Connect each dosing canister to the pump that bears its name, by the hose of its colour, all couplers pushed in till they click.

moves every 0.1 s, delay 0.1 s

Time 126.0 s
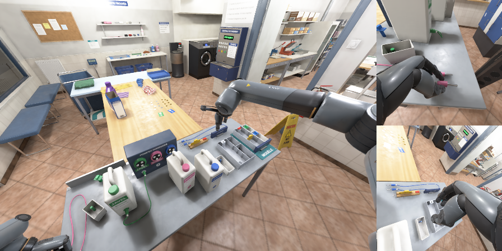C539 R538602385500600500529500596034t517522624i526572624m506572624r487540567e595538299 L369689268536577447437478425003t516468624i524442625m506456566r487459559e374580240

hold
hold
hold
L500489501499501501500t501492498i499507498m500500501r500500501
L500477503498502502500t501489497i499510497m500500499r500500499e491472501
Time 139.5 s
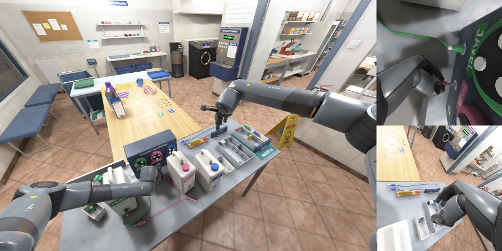C539 R538602385500600500529500596034t517522624i526572624m506572624r487540567e595538299 L451687371520545587513411544002t516467623i524442625m506455563r486457556e398591290

L499499502
L498500502
Lt502488497i499514495
Lt503486496i499516493
Lt503484495i498518492
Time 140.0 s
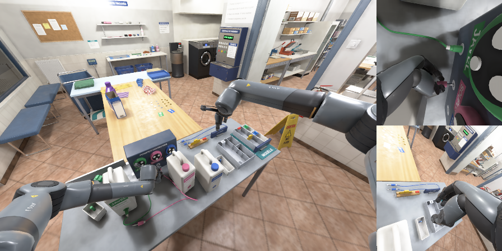C539 R538602385500600500529500596034t517522624i526572624m506572624r487540567e595538300 L451687371520545587513411544001t515466623i524442625m506455563r486457556e398591290

Lt504479492i498523489r500500501
Lt506470487i497530484
Lt507468486i497531482
L500499502i498532482
Lt509469486
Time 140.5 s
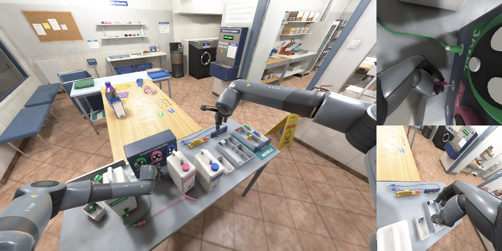C539 R538602385500600500529500596034t517522624i526572624m506572624r487540567e595538299 L451687371520546587512411544000t513464623i524444625m506455563r486457557e398591290

L499499504
L498499507
L496499511
L494499514
L494499513
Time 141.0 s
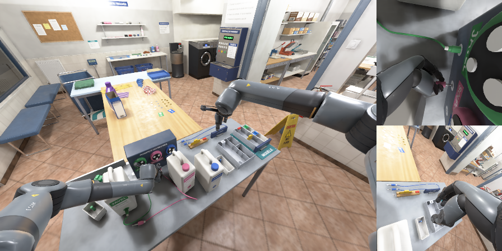C539 R538602385500600500529500596034t517522624i526572624m506572624r487540567e595538301 L450687373520546586512411544000t511463622i524445624m506455563r486457557e398590292

Lt510471486i498528483
L498501509
L499501507
Lt512473488
L500501507
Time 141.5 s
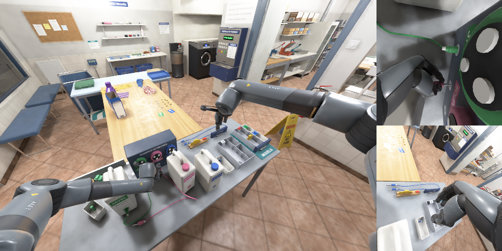C539 R538602385500600500529500596034t517522624i526572624m506572624r487540567e595538300 L449687374520546587512411544000t509461621i524446624m506455563r486457557e398590292

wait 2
Lt512475489i498527484
L500500507t512476490i498526485
Lt512477490i498525486
hold
L499500509t511478491i498524486
L497500511
L496500513
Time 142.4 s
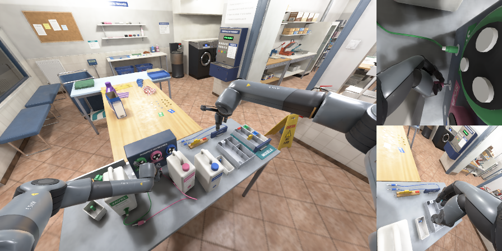C539 R538602385500600500529500596034t517522624i526572624m506572624r487540567e595538301 L449687374520546586512411545000t509461621i524446624m506455563r486457557e398590292

L495500515
Lt510478491i498523487
hold
L500504506t508485494i499513493
L501507500t507493498i500503499r500501500
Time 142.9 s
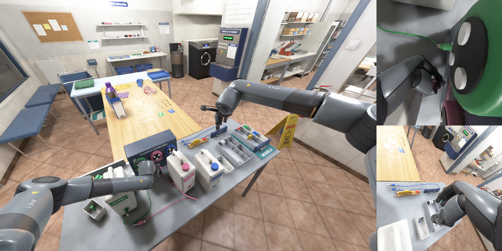C539 R538602385500600500529500596034t517522624i526572624m506572624r487540567e595538300 L448685377520545587512411543000t512453618i523459618m506455563r486457557e399589293

L501507500t506498500i500499501m500501501r500501501
Lt505502502i500495503m500501503r500501502
Lt505504503i500492504m500501504r500501503
Lt505503502m500501504r500501504
L500504502m500500503r500501503
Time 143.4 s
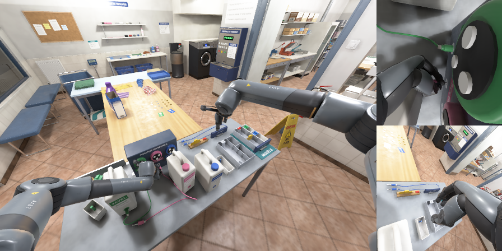C539 R538602385500600500529500596034t517522624i526572624m506572624r487540567e595538300 L448686376520545587512411543000t512457621i523456621m506456567r487458560e399589293

L496499501t505507502i501489504m500500503r500501503
L492495499t504516503i502480505m500500505r500501504
L490493496t502521503i502474505m500500506r500501505
L491493492500499500500t502517502i502482502
L496495491502498503500t501509500
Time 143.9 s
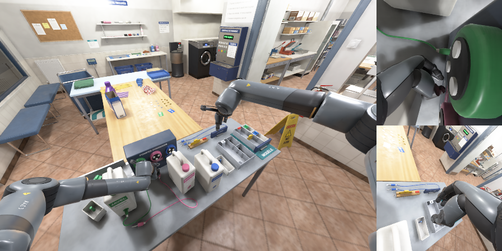C539 R538602385500600500529500596034t517522624i526572624m506572624r487540567e595538299 L444683373519546587512411544014t515474623i525432626m506456574r487460566e395586289

L503498492505496506500t502505500
L507501491506494509500t502501500i500500499
L509501491508492511500t501500500
L509500491509492512500
L508499491508492511500
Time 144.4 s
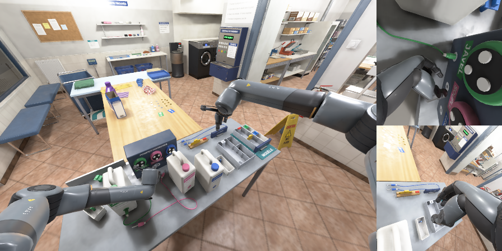C539 R538602385500600500529500596034t517522624i526572624m506572624r487540567e595538299 L447682369504537593522409536019t517478623i526430625m506456575r487460567e397592288

L506500492506494509500
L504500494505496506500
L503500496503497503500
hold
hold
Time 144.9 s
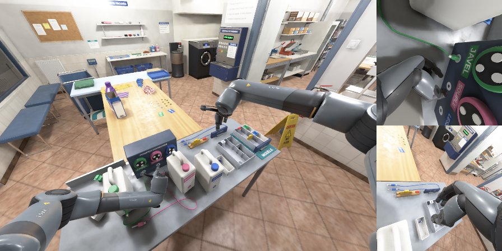C539 R538602385500600500529500596034t517522624i526572624m506572624r487540567e595538300 L449682366492528596530409529019t517478623i526430625m506456575r487460567e403599288

hold
Lm500505501
Lm500500506
Lm500496510
Lm500496510
Lm500495510
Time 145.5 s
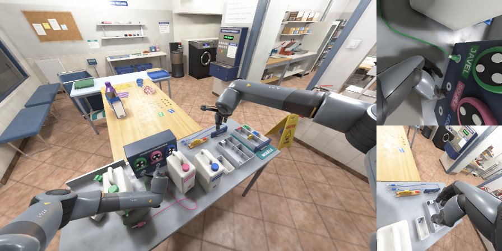C539 R538602385500600500529500596034t517522624i526572624m506572624r487540567e595538300 L449682366492529596530409530018t517478623i526430625m506457581r487460567e404599287

Lm500494509
Lm500493509
Lm500492509
Lm500491509
Lm500490508
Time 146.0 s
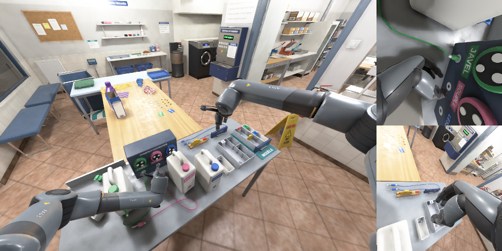C539 R538602385500600500529500596034t517522624i526572624m506572624r487540567e595538299 L449682366492529595530409530024t517478623i526430625m506446598r487460567e404599287

Lm500493507
Lm500495506
L500499499500501501500t500498500i500501500m500512489
L501497494498504502500t500496500i500503500m500519469
L501495490495507504500t501483496i499515496r500500498
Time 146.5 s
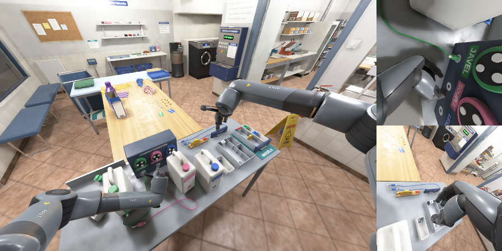C539 R538602385500600500529500596034t517522624i526572624m506572624r487540567e595538299 L449682366492529596531409530026t517478623i526430625m506440604r487460567e403599287

L500498492493510507500t500498500i500502500m500506483r500499500
L499502498491514510500t500489498i499509498r500500499
L498506500489517512500t499507502i500494502r500500501
L500508500488518514500
L502508498488519515500
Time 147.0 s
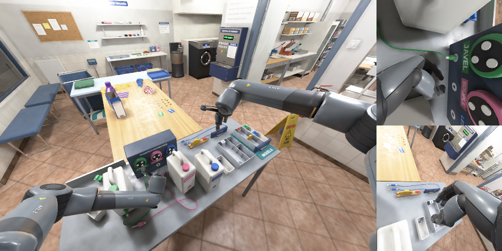C539 R538602385500600500529500596034t517522624i526572624m506572624r487540567e595538300 L449682363508542590551420533003t517467622i525439623m506456575r487460566e401594290

L504506496488519516500
L504505493489519517500
L504504493491520517500
L503503495493520516500
L502502496495519515500
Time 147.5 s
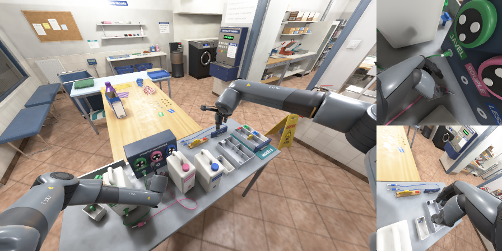C539 R538602385500600500529500596034t517522624i526572624m506572624r487540567e595538299 L451687360522564573582448521013t517474624i525433625m506456575r487460567e404590296

L501502498497517513500
L500501499499515511500
L500501499500512509500
L500501499500509506500
hold
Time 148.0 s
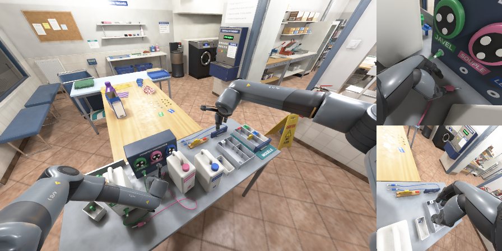C539 R538602385500600500529500596034t517522624i526572624m506572624r487540567e595538299 L452688358526574562595471494013t517474624i525433625m506456575r487460567e406587299

L500500500500501501500
L500500500
hold
hold
L503502506
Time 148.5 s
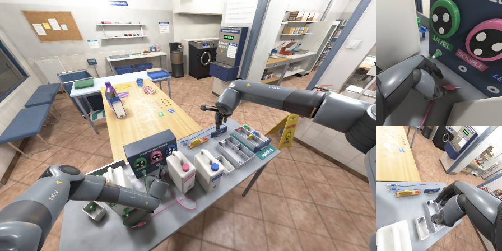C539 R538602385500600500529500596034t517522624i526572624m506572624r487540567e595538299 L452688358527574561596472492013t517474624i525433625m506456575r487460567e406587299

L506506512500501500500
L507509514
L506512512
L505513509
L502512505
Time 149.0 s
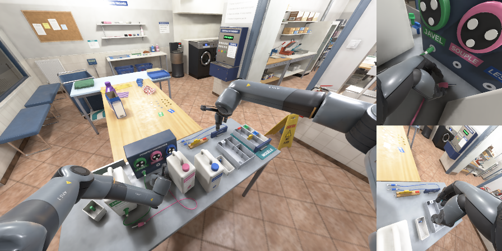C539 R538602385500600500529500596034t517522624i526572624m506572624r487540567e595538299 L455694365527574561596472491013t517474624i525433625m506456575r487460567e413591301

L501510502
L500508501
hold
hold
Li500498501
hold
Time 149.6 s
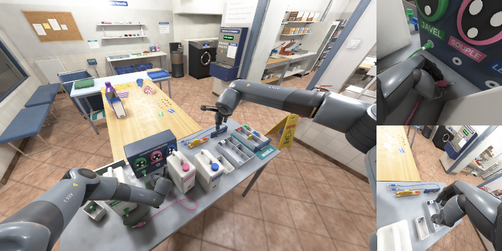C539 R538602385500600500529500596034t517522624i526572624m506572624r487540567e595538300 L455697366527574561596473491013t517474624i525434624m506456575r487460567e415593301

Lt500496500i500500501
Lt500494500i499504500
Li499505500
L501502500t500495500i499506500
Lt500495500i499505500
Lt500498500
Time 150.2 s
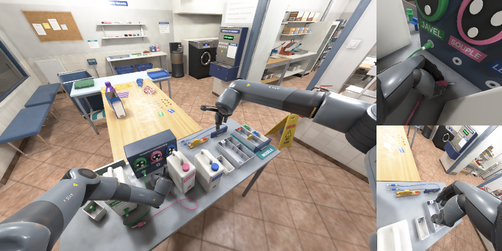C539 R538602385500600500529500596034t517522624i526572624m506572624r487540567e595538300 L455697366527574561596473491004t516468624i525440625m506456575r487460567e415593301

Lt501496499i500504499m500500499
Lt501493497i499507497m500500497r500500498
Lt501489497i499510496r500500497
L500498499t501490497m500500497
L499495497m500500497r500500497
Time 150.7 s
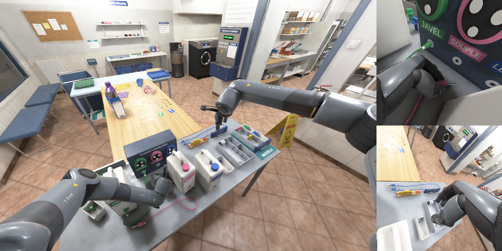C539 R538602385500600500529500596034t517522624i526572624m506572624r487540567e595538299 L455697365527574561596472491002t516467623i525442625m506456572r487460564e415593300

L499494497t502492498i499508498m500500497r500500497
L499495498t503495499i500505499m500500497
L499495498t503496499i500504499m500500497r500500497
L499493497m500500497r500499498
L500491498m500500499
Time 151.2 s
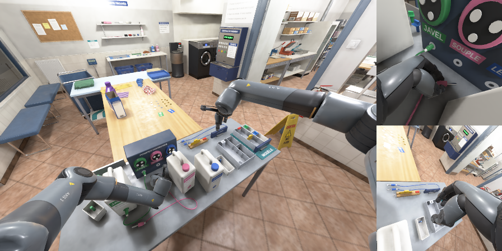C539 R538602385500600500529500596034t517522624i526572624m506572624r487540567e595538299 L455694364527574561596472491003t517467624i525441625m506456567r487459560e412591301

L500489500
L500487500
L500488500
L500493500
hold
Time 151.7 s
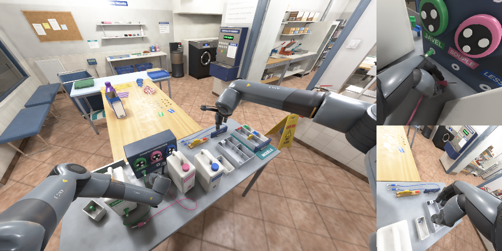C539 R538602385500600500529500596034t517522624i526572624m506572624r487540567e595538299 L455688364527574561596472491003t517467623i525441625m506456567r487459559e410588301

hold
L498498496499496496500t501493498i500507497r500500501
L497496493498492491500t501491498i499509497m500500499r500499499
L496497494498489488500m500499498r500499498
L496498497497486485500m500500497
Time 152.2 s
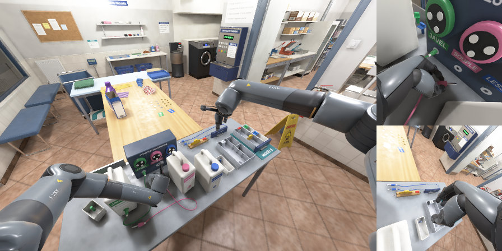C539 R538602385500600500529500596034t517522624i526572624m506572624r487540567e595538299 L454687362529573562592462502002t516467623i525442625m506456566r487458559e406587300

L496500499497483483500m500499498r500499498
L498500500498482482500m500500498
L500501499499483481500t503490497i499510496
L501500499500483481500t502491498i499509497
L502500499501482481500t503491498
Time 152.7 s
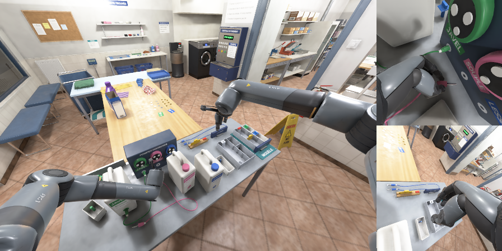C539 R538602385500600500529500596034t517522624i526572624m506572624r487540567e595538299 L453687361531564570568434531002t516467624i524442625m506455564r486457557e400587295

L503499501502483482500
L504499502504483482500
L504499503506484483500
L503500504507485485500
L502501506507488487500
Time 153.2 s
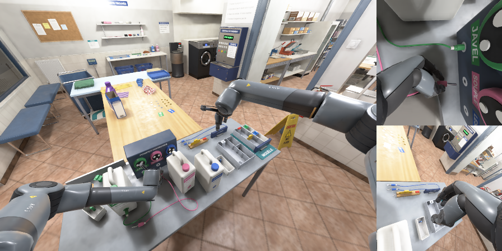C539 R538602385500600500529500596034t517522624i526572624m506572624r487540567e595538299 L454686363526550582534415540002t516467624i525441625m506455563r486457557e398591289

L500502507506491491500
L499502507504494494500
L499501504502497497500
hold
hold
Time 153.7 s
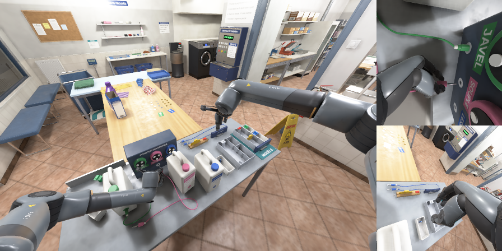C539 R538602385500600500529500596034t517522624i526572624m506572624r487540567e595538299 L454686366521541589518409537002t516467624i525441625m506455563r486457557e398596285

L498501502499498499500
L497502504498495498500
L497501506498496499500
L497500506499497499500
L498500504
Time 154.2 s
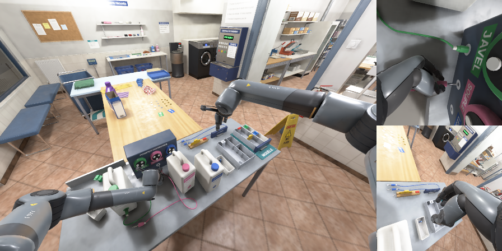C539 R538602385500600500529500596034t517522624i526572624m506572624r487540567e595538299 L453687369517542589514410540002t516467624i525441625m506455563r486457557e399596286

hold
hold
hold
L499500500499502500500
L498499500498503500500
L498499502
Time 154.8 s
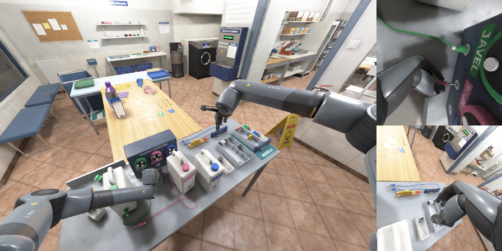C539 R538602385500600500529500596034t517522624i526572624m506572624r487540567e595538300 L453687369517543589514410541002t516467624i525441625m506455563r486457557e399595286

L498500503
L498500504
L497500504
L497500503
L498500503
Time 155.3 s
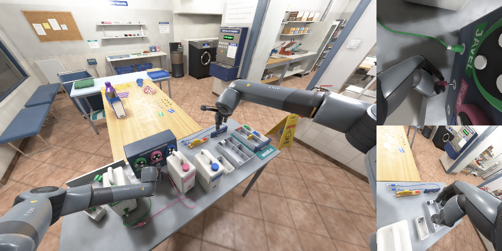C539 R538602385500600500529500596034t517522624i526572624m506572624r487540567e595538299 L451687371519544588514410542002t516467624i525441625m506455563r486457557e399594288

L498500503
L498500503t504491497i499510496
L498500503t505489496i499512495
Lt505487496i499514494
Lt505485495i499516493
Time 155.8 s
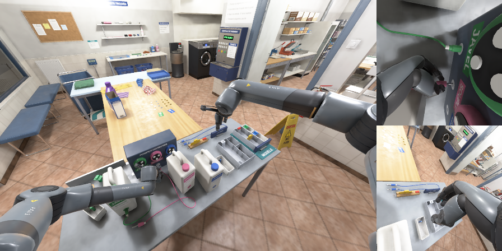C539 R538602385500600500529500596034t517522624i526572624m506572624r487540567e595538300 L451687372519544588514410542001t515466623i525442625m506455563r486457557e399594288

Lt505483495i498517493
Lt506478492i498522490
Lt507468485i497531482
Lt508467484i498532481
L499500503i497533481
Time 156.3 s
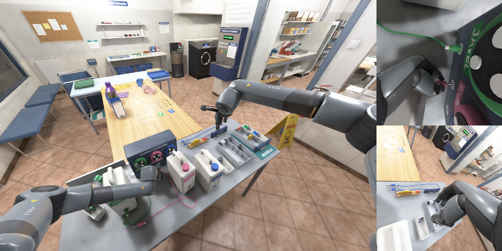C539 R538602385500600500529500596034t517522624i526572624m506572624r487540567e595538300 L450687372519544588514410542000t514465623i524443624m506455563r486457557e399594288

hold
L498499505
L497499509
L495500513
L492500517501500500500
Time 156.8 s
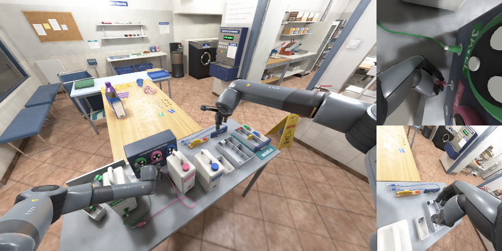C539 R538602385500600500529500596034t517522624i526572624m506572624r487540567e595538300 L450687373519544588514410542000t513464622i524443624m506455563r486457557e399594289

L493500517t509469485
L494500515
L496501513
L499501511
L499501510i498528483
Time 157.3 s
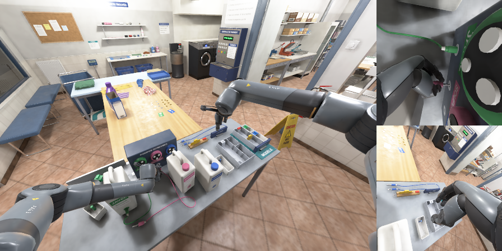C539 R538602385500600501529500596034t517522624i526572624m506572624r487540567e595538301 L449687375519544588514410542000t507462621i524446623m506455563r486457557e399593290

hold
hold
L500499509
L502498508
L502498508
hold
